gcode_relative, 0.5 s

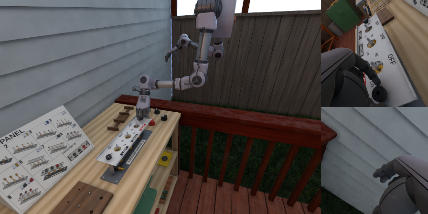R 399 -330 286, 0 0 -100, 100 0 0, 96, tips 15 -12 123, 26 105 124, 5 106 125, -16 106 122, -40 102 103. L 356 429 131, 0 0 -100, 18 -98 0, 18, tips 15 -23 124, 22 -69 126, 5 -43 74, -11 -40 66, -27 -38 59. Base. Camera -87 1185 686, 33 -80 -49, -93 -36 -4

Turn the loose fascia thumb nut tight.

T2 G91 G1 X0.0 Y0.0 Z0.0 A0.0 B0.0 C-1.2 S9.7
T2 M100 (thumb) 0.1 -2.4 0.1
T2 M100 (index) -1.2 10.2 0.1
